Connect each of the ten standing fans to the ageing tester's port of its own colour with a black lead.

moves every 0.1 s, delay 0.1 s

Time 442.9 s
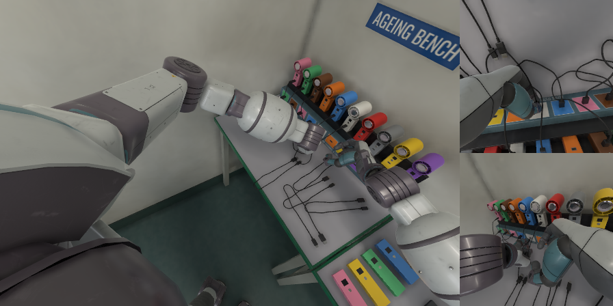C555 R592650355451571551573501568020t524530634i525587635m509554593e635614199 L597673396563523575506403524000t521451652i524428655m509445580e468584365

L503500501
L503499502
L503499502
L503500502
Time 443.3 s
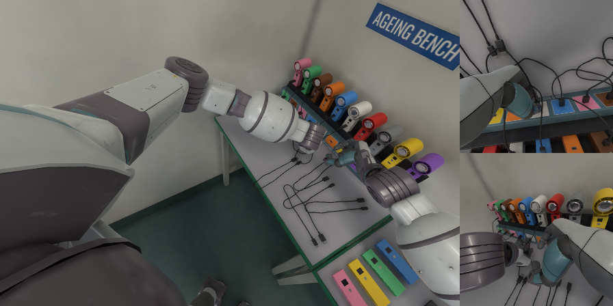C555 R592650355451571551573501568020t524530634i525587635m509554593e635614199 L598673397563523575506403524000t521451652i524428655m509445580e469584365

L503500502
L504500502
L504500502
hold
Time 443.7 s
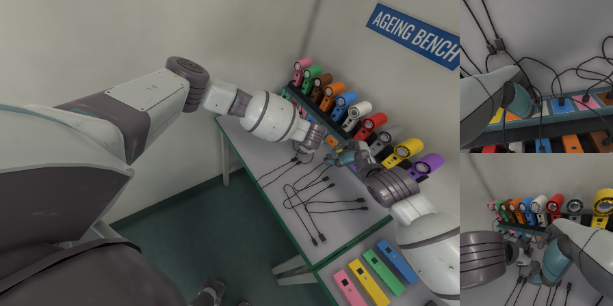C555 R593650355451571551573501568020t524530634i525587635m509554593e635614199 L599673397562523575506403524000t522451652i524428655m509445580e470585365

hold
L503500502503500502500t502478491i504523491
L504500502505500502500t503474489i505527488m500499499
L504500502499500499500
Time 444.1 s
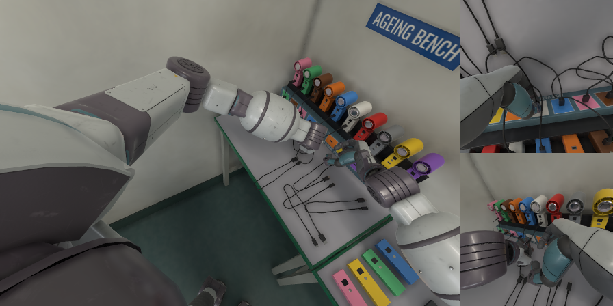C555 R593650355451571551573501568020t524530634i525587635m509554593e635614199 L599673397562522575508403522000t522450652i524428655m509445580e471585364

L504500503493500496500t503474489i505527488
L503500504498500499500
L503501503505501503500
L505501502502500501500
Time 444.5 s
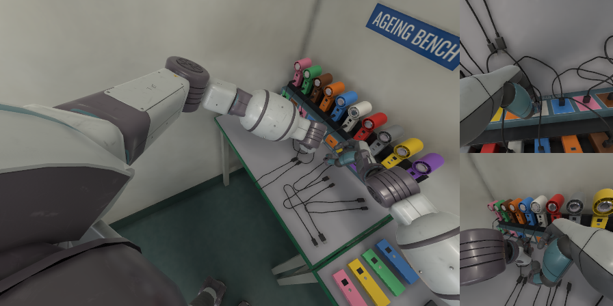C555 R593650355451571551573501568020t524530634i525587635m509554593e635614199 L599673397562523575507403524000t522450652i524428654m509444579e471585365

L505500503495499497500
L504500503498500499500
L504501503505501502500
L505501502502501501500
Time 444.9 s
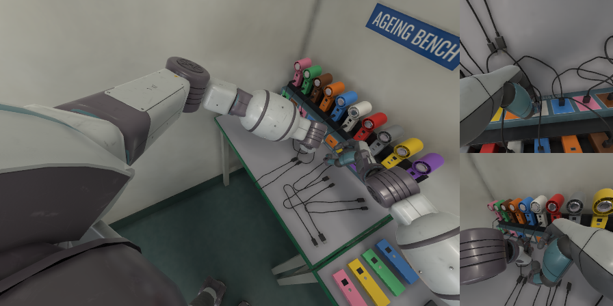C555 R593650355451571551573501568020t524530634i525587635m509554593e635614199 L599673398562523575507403524000t522450652i524428654m509444579e471585365

L505501503495500497500
L504500503498500499500
L504501503506501503500
L505501502505501502500
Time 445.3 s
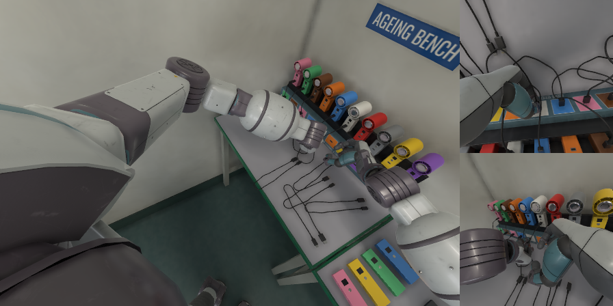C555 R593650355451571551573501568020t524530634i525587635m509554593e635614199 L599673398562523575507403524000t522450652i524428654m509444579e471585365

L505500502499500499500
hold
L504500503498500499500
hold
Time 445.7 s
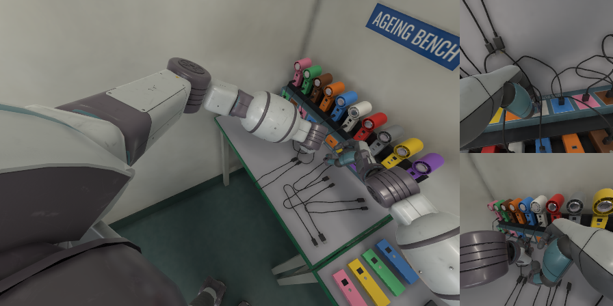C555 R593650355451571551573501568020t524530634i525587635m509554593e635614199 L599673398562523575507403524000t522450652i524428654m509444579e471585365

hold
L505501502504500502500t504470486i506531486
L505502502505501503500t504467484i507534484
L505501502498500499500t504466484i507535483
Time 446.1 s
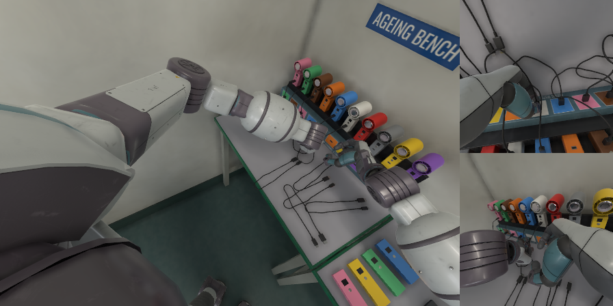C555 R593650355451571551573501568020t524530634i525587635m509554593e635614199 L599673398562522575508403521000t522450652i524428654m509444579e472585364

L505500504491499495500
L505501504498500499500
L505502503507501503500
L506502502502501501500
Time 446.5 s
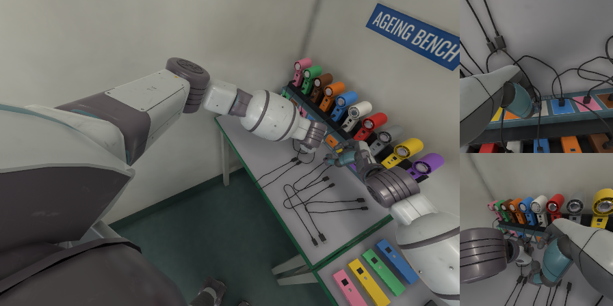C555 R593650355451571551573501568020t524530634i525587635m509554593e636614199 L600674398562523575507403524000t522450652i524428654m509444579e472585364

L506501503493500497500
L506500504498500499500
L505502503506501503500
L506501502502500501500
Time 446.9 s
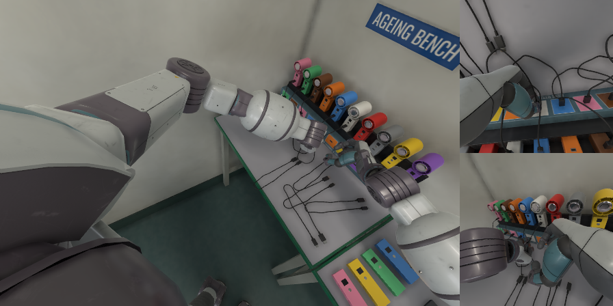C555 R593650355451571551573501568020t524530634i525587635m509554593e636614199 L600674398562523575506403524000t522450652i524428655m509444579e472586364

L505500503494499497500
L505500503498500499500
L504502503506501503500
L505501502502501501500
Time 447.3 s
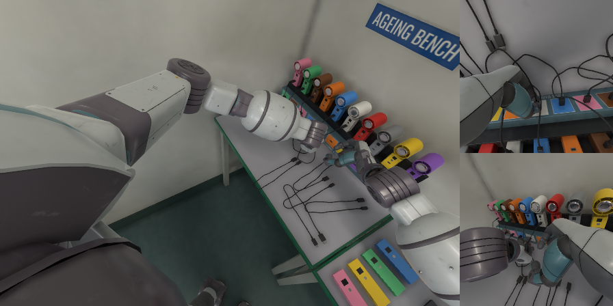C555 R593650355451571551573501568020t524530634i525587635m509554593e635614199 L600674398562523575506403524000t522450652i524428655m509444579e472586364

L505500503494500497500
L505500503498500499500
L505501503506501503500
L505501503502500501500
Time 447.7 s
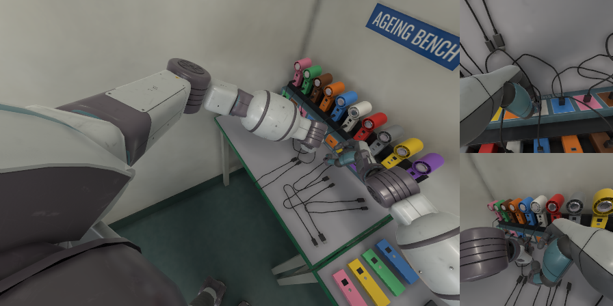C555 R593650355451571551573501568020t524530634i525587635m509554593e635614199 L600674398562523575506403524000t522449652i524428655m509444579e472586364

L505500503493499497500
L505501503498500499500
L506502503506501503500
L506501503502501501500
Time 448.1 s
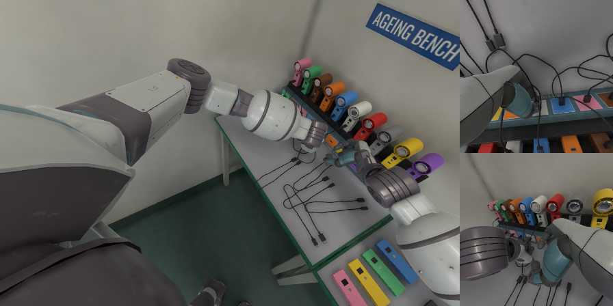C555 R593650355451571551573501568020t524530634i525587635m509554593e635614199 L600674398562523575507403524000t522449652i524428655m509444579e472586364

L506500504494499497500
L506501504498500499500
L506502504506501503500
L507501504502501501500
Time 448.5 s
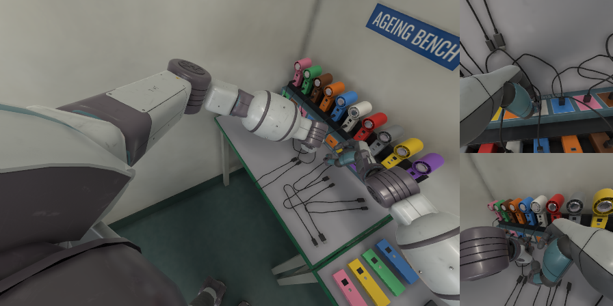C555 R593650355451571551573501568020t524530634i525587635m509554593e636614199 L600674398562523575507403524000t522449652i524428655m509444579e472586364

L507500504494499497500
L507501505498500499500
L507502504506501503500
L508501504502501501500
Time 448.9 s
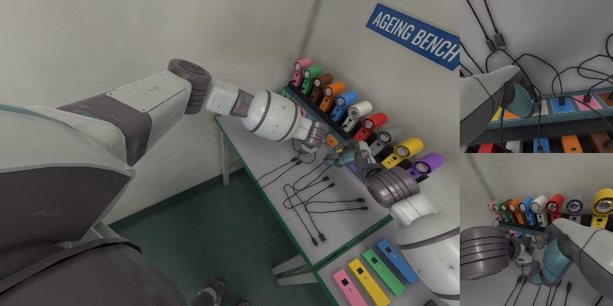C555 R593650355451571551573501568020t524530634i525587635m509554593e636614199 L601674398562523575507403524000t522449652i524428655m509444579e473586364

L508500505494500496500
L507501505498500498500
L508502504507501503500e513499498
L508502504505501503500
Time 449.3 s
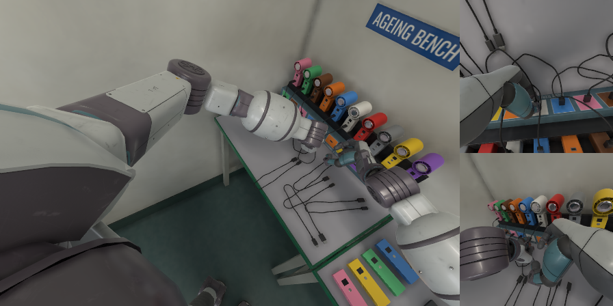C555 R593650355451571551573501568020t524530634i525587635m509554593e636614199 L601674398562523575506403524000t522449652i524428655m509444579e473586364

L508501505498500499500
hold
hold
hold
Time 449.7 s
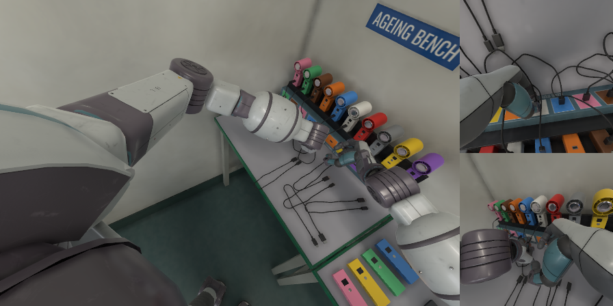C555 R593650355451571551573501568020t524530634i525587635m509554593e636614199 L601674398562523575507403524000t522449652i524428655m509444579e473585364

hold
L506501503
L503500502
L501500501
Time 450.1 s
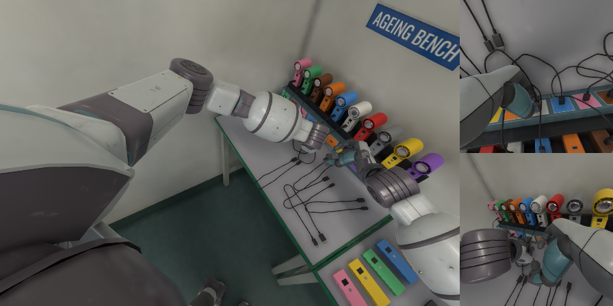C555 R593650355451571551573501568020t524530634i525587635m509554593e635614199 L600674398562523575507403524000t522449652i524428655m509444579e472585364

L500500500
L499500499
L499500499
hold
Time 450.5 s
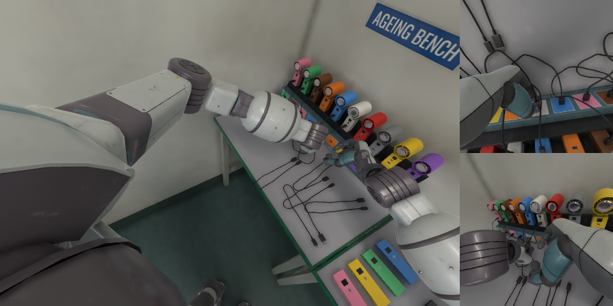C555 R592650355451571551573501568020t524530634i525587635m509554593e635614199 L599674398562522575506403524000t521449652i524428655m509444579e471585364

hold
Lt504471487i506531486
L500500499t503474489i505528488
Lt502483493i503520492m500500502
L500500500t500501498i500505497m500501504
Lt500513501i499493500m500501508
Lt500514501i499491500m500501507
Lt500513502i499491501
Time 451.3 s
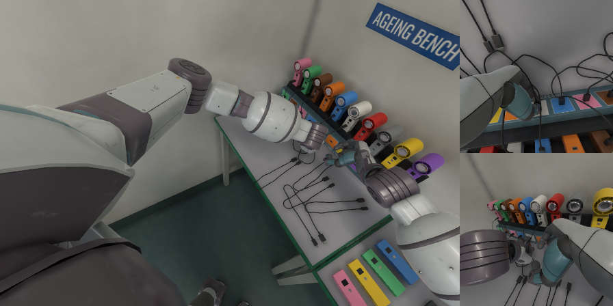C556 R592650355451571551573501568020t524530634i525587635m509554593e635614199 L599674398562523575507403524002t522457652i524425654m509445585e471585364

Lt500505501i499494501m500500503
Lt500501500m500500503
Rt500502500i500498500 L499500499
Rt500505500i501495500 L495496491m499500503
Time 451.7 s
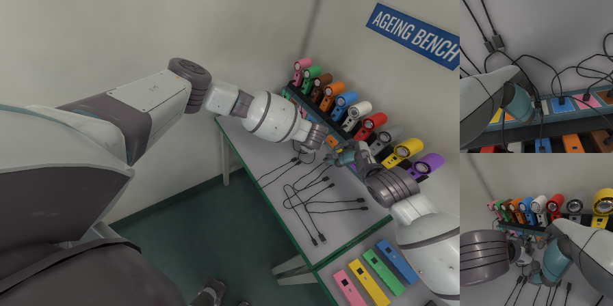C555 R592650355451571551573501568020t524530634i525587635m509554593e635614199 L599674398562523575507403524013t521465653i523417655m509445590e471585364

L489490483i500501500
Ri501495500 L482480476i500502499m500500502
R500498499t500502500i500495500 L476471474i500503499
R500492494i500495500 L472462474i500502500
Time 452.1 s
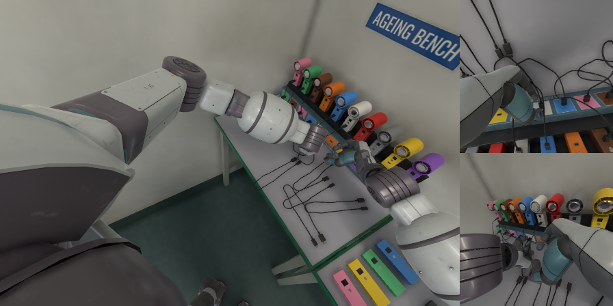C555 R592650355451571551573501568012t524534634i526580635m509554593e635614199 L594668390562523575507403524012t521464653i523418655m508446592e463583366

R501484488t500502500i500497500 L468456477
R504477479t500503500e512483483 L465453480499499499500
R507474472t500504500e516477475 L462455481497497498500
R513474465t500500499i500499499e517472467 L455463485493490495500
